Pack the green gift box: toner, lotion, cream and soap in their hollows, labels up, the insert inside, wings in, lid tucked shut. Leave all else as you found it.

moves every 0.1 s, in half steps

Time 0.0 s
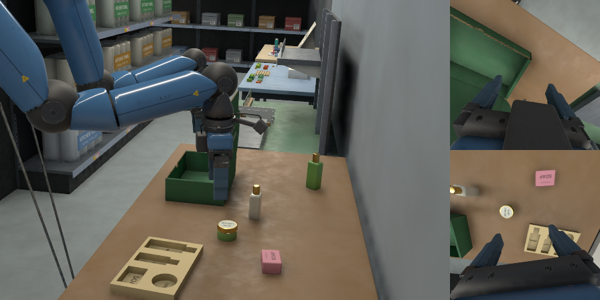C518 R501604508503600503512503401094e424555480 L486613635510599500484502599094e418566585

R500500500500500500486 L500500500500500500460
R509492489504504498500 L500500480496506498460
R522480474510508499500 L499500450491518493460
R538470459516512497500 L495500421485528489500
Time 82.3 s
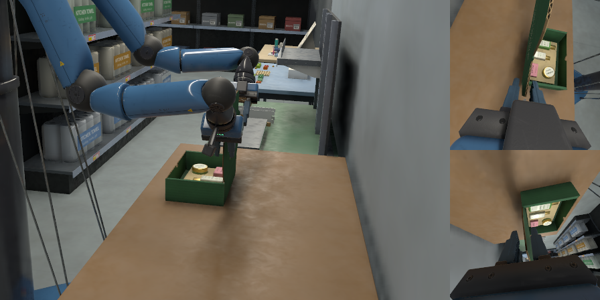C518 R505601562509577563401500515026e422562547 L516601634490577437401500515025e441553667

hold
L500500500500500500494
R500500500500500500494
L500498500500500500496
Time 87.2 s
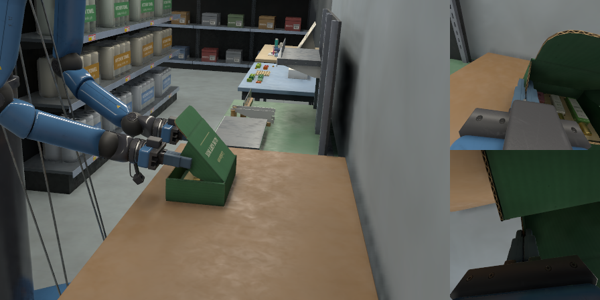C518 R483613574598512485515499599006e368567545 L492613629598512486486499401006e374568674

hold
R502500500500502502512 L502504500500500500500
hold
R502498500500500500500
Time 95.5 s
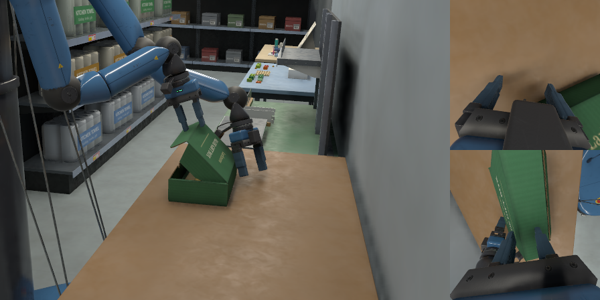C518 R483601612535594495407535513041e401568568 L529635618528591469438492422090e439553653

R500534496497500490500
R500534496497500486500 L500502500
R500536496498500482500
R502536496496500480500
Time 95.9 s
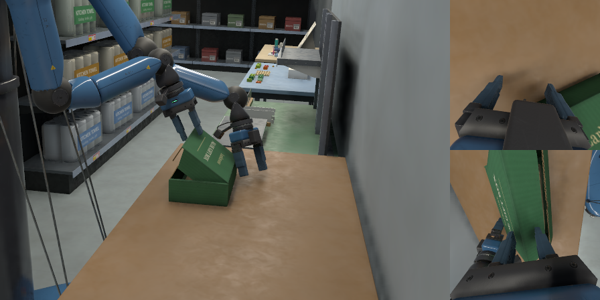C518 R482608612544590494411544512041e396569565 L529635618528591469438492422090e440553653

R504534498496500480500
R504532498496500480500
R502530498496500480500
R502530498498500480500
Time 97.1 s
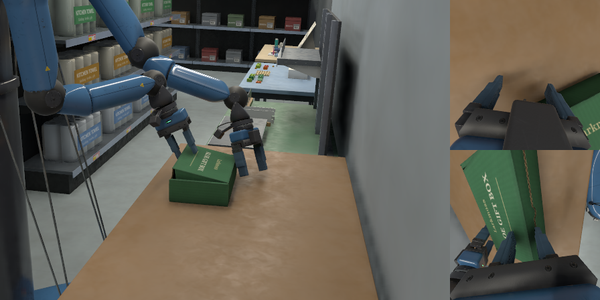C518 R479622612542591494410542512040e394569563 L529635618528591468438492422090e440553653

R494518501505500537500 L498502500
R494520501505500535500
R496520502503500528500
R498518500502500520500
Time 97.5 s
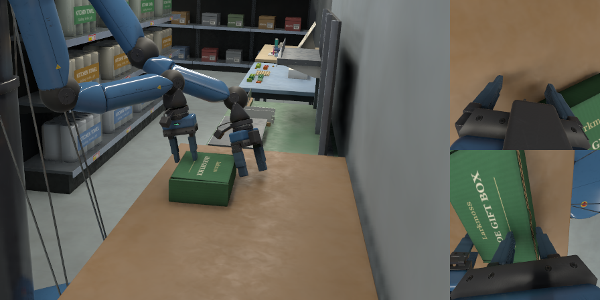C518 R477626612518598497403518513044e402568568 L529635618528591468438492422090e440553653

R500510500501500510500
R500504500
hold
hold
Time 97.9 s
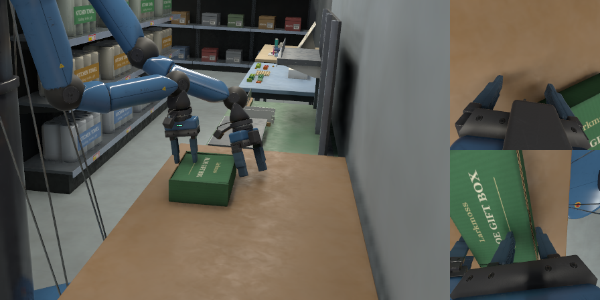C518 R477627612514599498402514513044e403567568 L528635618528591469438492422090e440553653

R498480498 L497482506
R494456495500500500536 L495462514
R487444485499500490500 L492448517
R477442472498500480500 L490446521
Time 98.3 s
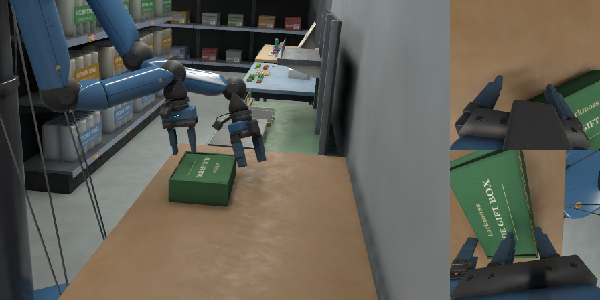C518 R476617610519598497403519513044e401568567 L527627621528591469438492422090e435557655

R462442456497500472500 L485448531
R455442446495500463500 L480448538
R453444441494500459500 L475450548
R455446444494502461500 L475452556
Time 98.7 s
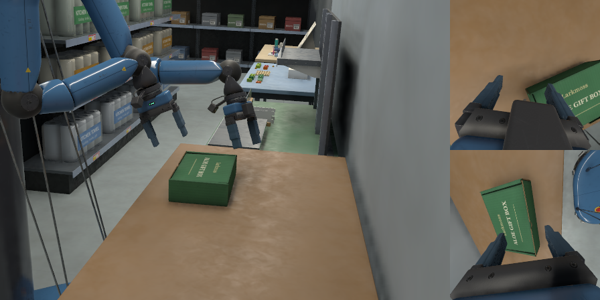C518 R466605598544590494411544512080e383569554 L523616630528591469437493422090e428561659

R462452452495502467500 L475454558
R471462463496500476500 L477456556
R484478478 L480464546
R495492493500500496500 L485472537
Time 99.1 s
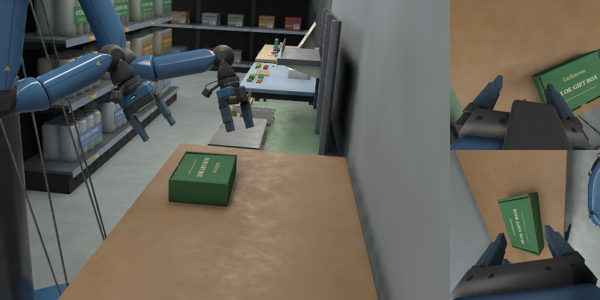C518 R460598592556582492418557511080e371567542 L517607641528591469438493422090e422563663

R502500500500500498500 L492484521
hold
R500500500
hold
hold
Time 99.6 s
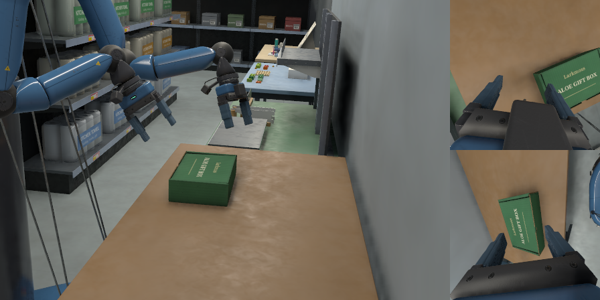C518 R460598592557582492419557511080e371567542 L517606643528591469437492422090e421564664

hold
hold
R498502500
hold
hold
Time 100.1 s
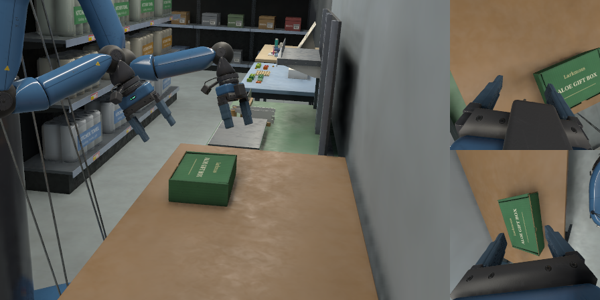C518 R460599592557582492419557511080e371567542 L517606643528591469437492422090e421564664

hold
hold
hold
hold
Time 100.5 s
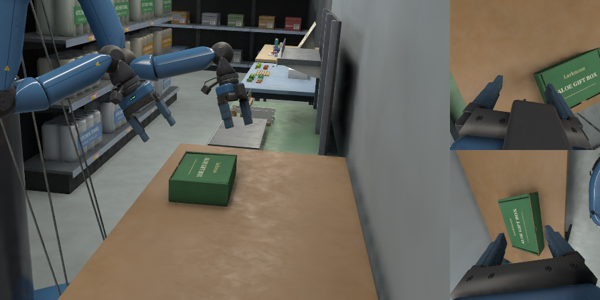C518 R460599592557582492419557511080e371567542 L517606643528591469437492422090e421564664

hold
hold
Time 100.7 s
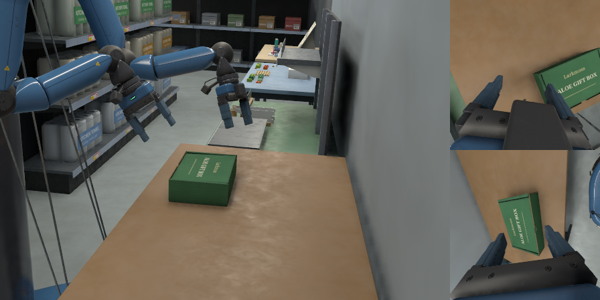C518 R460599592557582492419557511080e371567542 L517606643528591469437492422090e421564664

hold
hold
hold
hold
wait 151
done
